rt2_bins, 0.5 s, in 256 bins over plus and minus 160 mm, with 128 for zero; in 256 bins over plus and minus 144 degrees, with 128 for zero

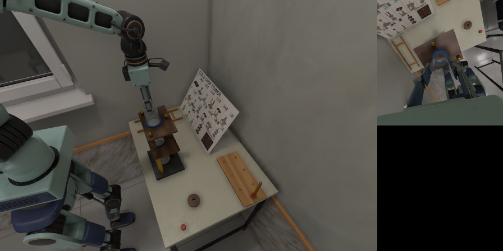R 431 119 408, 0 0 -100, 1 -100 0, 52. Base. Camera 472 -429 874, 12 66 -74, 97 -23 -4

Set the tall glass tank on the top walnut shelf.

0 128 128 127 128 128 128 127 128 128 128
